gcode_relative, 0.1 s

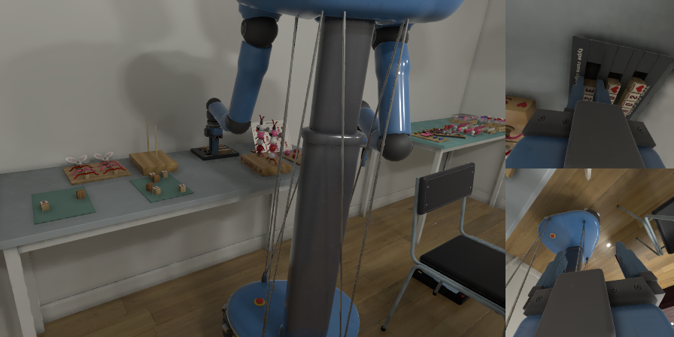R 219 -215 93, 0 0 -100, 0 -100 0, 94. L 527 365 32, 0 0 -100, 89 46 0, 23. Base. Camera -1047 325 512, 94 -10 -34, -8 -100 6

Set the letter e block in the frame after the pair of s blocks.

T2 G91 G1 X0.0 Y0.0 Z0.0 A0.0 B0.0 C0.0 S38.1
